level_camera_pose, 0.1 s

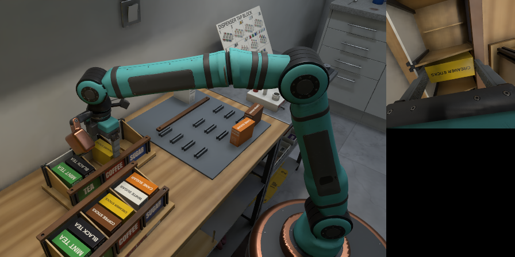R -247 684 761, 0 100 0, 80 0 -60, 94. Camera 780, 3 62 79, 100 -5 0
R438671440500600500580500440094

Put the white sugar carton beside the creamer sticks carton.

R439666441500600500580500440094
